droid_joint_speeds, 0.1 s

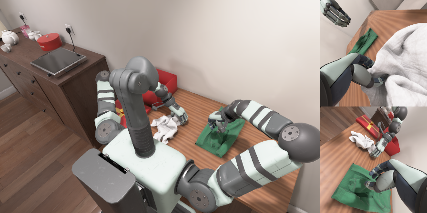R joints 155 38 36 127 18 -25 -67, 390 -98 132, -2 -4 -100, 31 95 -5, 18, tips 13 24 104, 17 55 105, 4 55 106, -10 55 102. L joints 116 51 60 115 38 -22 -103, 427 130 23, 0 0 -100, -9 100 0, 32, tips 12 -16 104, 17 -59 105, 4 -62 105, -11 -65 103. Torso joints 582. Base. Camera -204 -329 863, 54 50 -67, 59 -80 -11

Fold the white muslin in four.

[0.00, 0.00, 0.00, 0.00, 0.00, 0.00, 0.00, 0.77, 0.000, 0.000, 0.000, 0.000, 0.000, 0.000, 0.000, 0.000, 0.000, 0.000, 0.000, 0.000, 0.00, 0.00, 0.00, 0.00, 0.00, 0.00, 0.00, 0.69, 0.000, -0.011, 0.000, 0.000, 0.012, 0.000, 0.000, 0.015, 0.000, 0.000, 0.020, 0.000, 0.000, 0.000, 0.000, 0.00]
